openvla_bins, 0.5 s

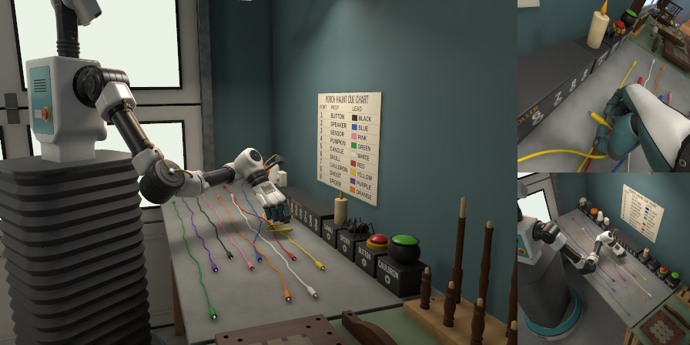R 73 158 1233, 23 93 29, 45 16 -88, 9, tips 17 30 106, 18 64 108, 6 43 74, -10 40 66, -21 39 59. Base. Camera 419, -2 -98 -19

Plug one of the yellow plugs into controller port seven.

132 149 127 128 125 128 25 128 128 128 128 128 128 128 128 128 128 128 128 128 128 128 128 128 128
